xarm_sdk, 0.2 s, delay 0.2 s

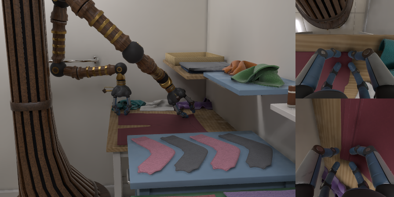R 805 -44 772, 59 -10 -80, -44 79 -42, 53, tips 0 -37 179, 35 -1 179, -1 35 179, -37 0 179. L 415 142 759, 0 0 -100, -58 82 0, 41, tips 0 29 179, 30 0 178, 0 -31 179, -31 0 179. Camera 46 -1943 1282, 25 95 -20, 97 -26 -1
right.set_servo_cartesian([804.6, -44.2, 772.1, -152.3, 25.0, -138.4])
right.set_gripper_position(231)
right.move_thumb(0.0, -37.3, 179.1)
right.move_index(35.3, -1.3, 178.7)
right.move_middle(-0.7, 35.3, 179.1)
right.move_ring(-37.3, 0.0, 179.4)
left.set_servo_cartesian([415.3, 141.6, 759.4, -179.9, -0.1, -144.9])
left.set_gripper_position(177)
left.move_thumb(0.0, 28.8, 178.8)
left.move_index(30.0, 0.1, 178.4)
left.move_middle(-0.4, -31.4, 179.3)
left.move_ring(-30.6, -0.3, 178.9)

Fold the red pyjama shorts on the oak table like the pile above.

right.set_servo_cartesian([801.5, -48.7, 767.1, -152.0, 25.2, -138.2])
right.set_gripper_position(198)
right.move_thumb(0.0, -32.7, 179.2)
right.move_index(32.9, -0.4, 179.4)
right.move_middle(-0.2, 33.2, 178.9)
right.move_ring(-33.0, 0.0, 179.3)
left.set_servo_cartesian([417.5, 139.6, 756.0, -179.9, 0.1, -144.9])
left.set_gripper_position(0)
left.move_thumb(0.0, 9.8, 169.4)
left.move_index(4.2, 0.4, 165.2)
left.move_middle(0.0, -3.3, 165.0)
left.move_ring(-3.1, -0.2, 164.5)
